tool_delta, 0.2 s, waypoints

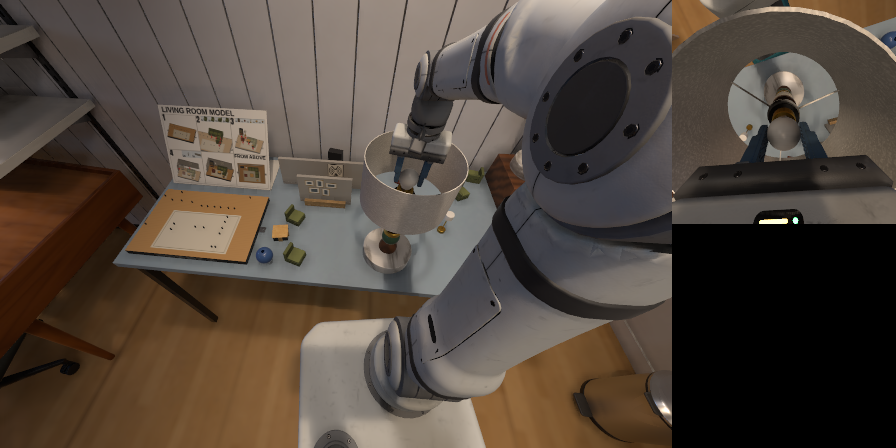R 171 406 438, 0 100 1, -95 0 30, 43. Base. Camera 752, 0 80 60, 100 0 0

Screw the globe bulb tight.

R500500500499500554494 B500500500
